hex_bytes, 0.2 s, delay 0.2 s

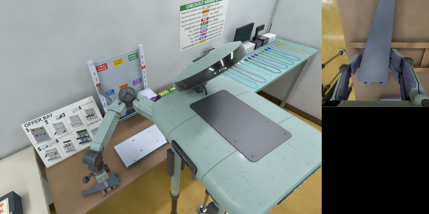R -349 962 466, 0 100 0, -58 0 81, 66. Base. Camera 983, -3 66 75, 100 5 0

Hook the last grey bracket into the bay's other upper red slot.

80080080080080080093F800800800
